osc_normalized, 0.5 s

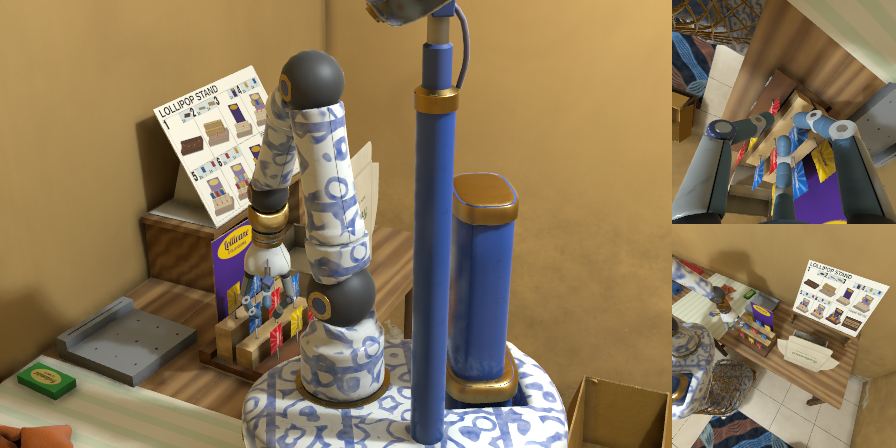R 208 -249 167, 5 -5 -100, 87 -48 7, 26, tips 0 -21 147, 18 10 146, -18 10 147. Base. Camera 152 1219 1038, -5 -90 -43, -100 6 0

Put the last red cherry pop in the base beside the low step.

[0.169, 0.328, 0.379, 0.064, 0.045, -0.108, 0.64, 0.000, 0.000, 0.000, 0.000, 0.000, 0.000, 0.000, 0.000, 0.000, 0.000, 0.000, 0.000]
